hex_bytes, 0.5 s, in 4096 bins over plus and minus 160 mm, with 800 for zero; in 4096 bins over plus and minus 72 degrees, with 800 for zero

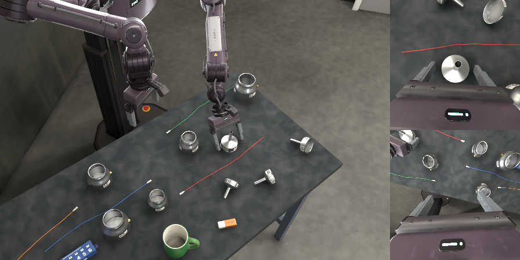R -142 898 741, 0 100 0, -52 0 -85, 110. L 159 1180 816, 28 82 -50, -87 0 -48, 95. Base. Camera 1201, 2 80 59, 100 -2 0

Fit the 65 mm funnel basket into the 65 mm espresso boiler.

8008008008008008000007FB7FE8017FD8027FF80F800800800
